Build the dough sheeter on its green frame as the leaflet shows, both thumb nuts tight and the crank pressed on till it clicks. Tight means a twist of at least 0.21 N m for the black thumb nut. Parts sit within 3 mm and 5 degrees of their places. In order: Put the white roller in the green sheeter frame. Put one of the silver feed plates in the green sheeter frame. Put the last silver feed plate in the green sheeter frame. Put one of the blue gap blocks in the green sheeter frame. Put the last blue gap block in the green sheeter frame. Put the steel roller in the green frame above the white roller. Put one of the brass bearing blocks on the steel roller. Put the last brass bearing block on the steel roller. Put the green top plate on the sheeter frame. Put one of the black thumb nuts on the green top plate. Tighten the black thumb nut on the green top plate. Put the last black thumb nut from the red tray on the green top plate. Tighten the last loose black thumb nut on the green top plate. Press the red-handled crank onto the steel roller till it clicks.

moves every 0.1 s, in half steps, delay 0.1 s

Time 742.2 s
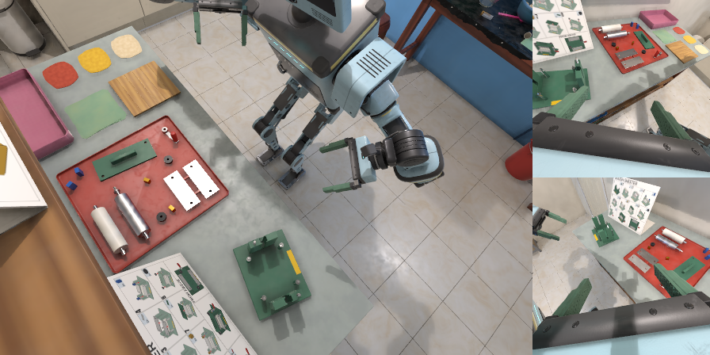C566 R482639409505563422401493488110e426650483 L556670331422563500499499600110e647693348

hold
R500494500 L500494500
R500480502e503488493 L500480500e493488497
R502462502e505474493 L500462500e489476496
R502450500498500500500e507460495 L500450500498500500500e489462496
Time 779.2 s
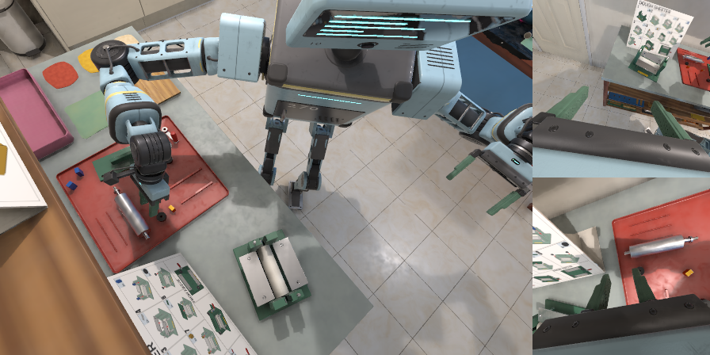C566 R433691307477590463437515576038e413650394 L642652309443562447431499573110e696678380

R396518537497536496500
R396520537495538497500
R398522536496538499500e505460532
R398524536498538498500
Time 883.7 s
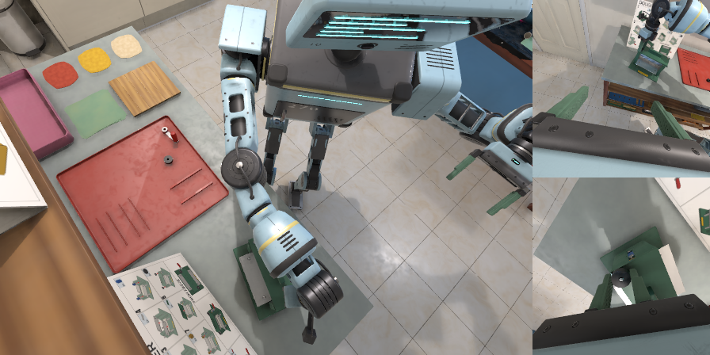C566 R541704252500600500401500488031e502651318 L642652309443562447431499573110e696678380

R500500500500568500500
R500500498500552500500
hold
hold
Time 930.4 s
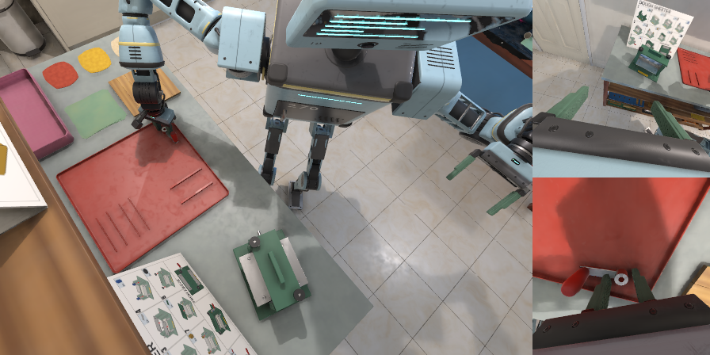C566 R423735398500600500406500533037e428619445 L642652309443562447431499573110e696678380

hold
hold
hold
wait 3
R500478500
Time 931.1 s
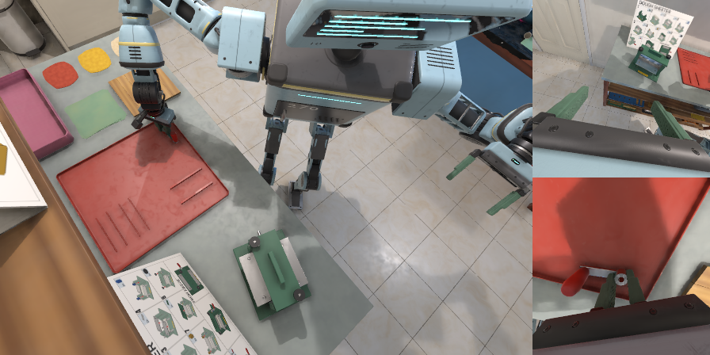C566 R423735398500600500406500533020e428619445 L642652309443562447431499573110e696678380

R502454500500500498500
R520442497503504491500
R541444493507510483500e518476509
R569462489513516470500e499496496
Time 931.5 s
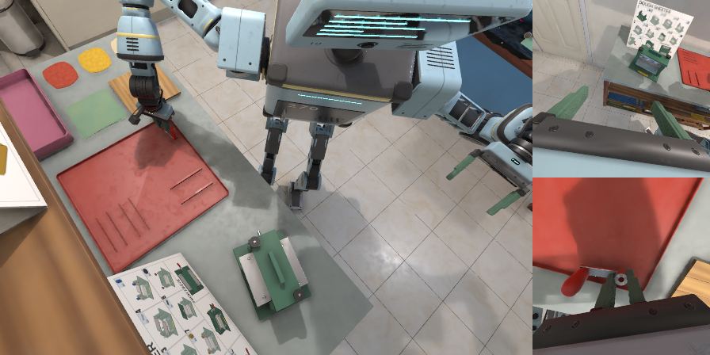C566 R426725397504600501407503536020e432613448 L642652309443562447431499573110e696678380

R591484486518520459500e481514481
R601494484519522454500e471526470
R601494484517522455500e471530470
R600490482517522455500e469532470
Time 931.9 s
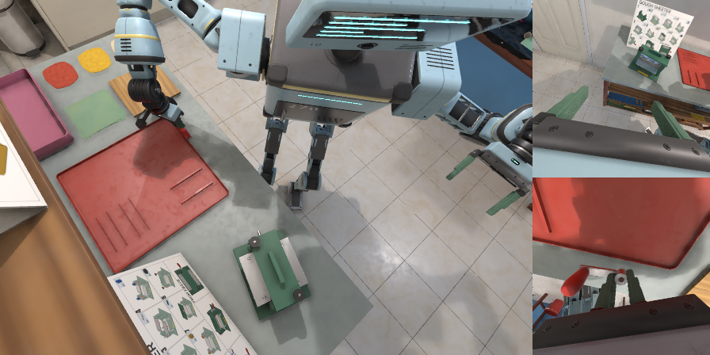C566 R442722395530595510415522548020e429616444 L642652309443562447431499573110e696678380

R600488480519522454500e468536467
R596484479521522456500e470538464
R590478478521522456500e474538466
R585472472523522456500e474540464
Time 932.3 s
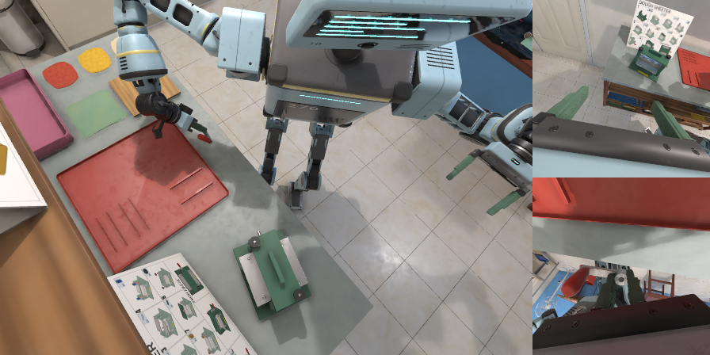C566 R464719390561578515435539565020e423623437 L642652309443562447431499573110e696678380

R580466469523522456500e478542461
R576460468525520456500
R571454464525520456500
R567448461527520455500
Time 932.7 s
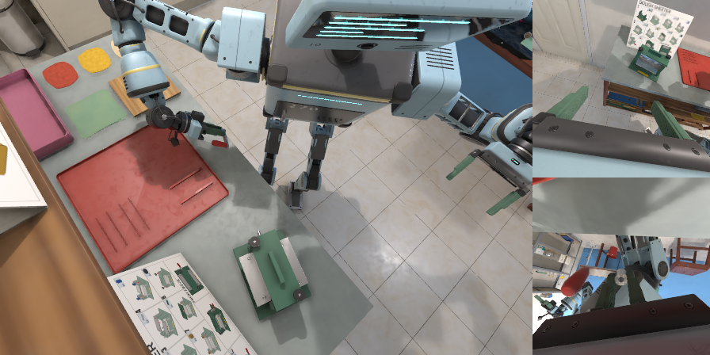C566 R482712384585550515460543581020e418631428 L642652309443562447431499573110e696678380

R562446458528520457500
R558442454530518457500
R553440451532518457500
R548442448534520456500
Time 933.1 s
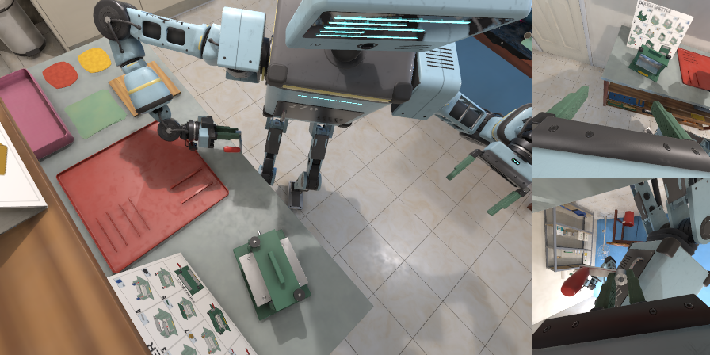C566 R496700375598518509485533593020e414638419 L642652309443562447431499573110e696678380

R543446441534522456500
R536452434536522458500
R531458426540522459500
R524462421542524461500
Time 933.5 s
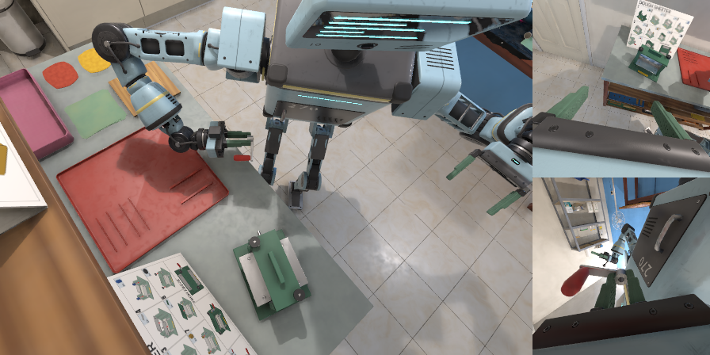C566 R506688362599485494507509599020e413646407 L642652309443562447431499573110e696678380

R517468416542526461500
R512478411545526463500e505534444
R508488410547526466500e508530448
R506500410548528468500
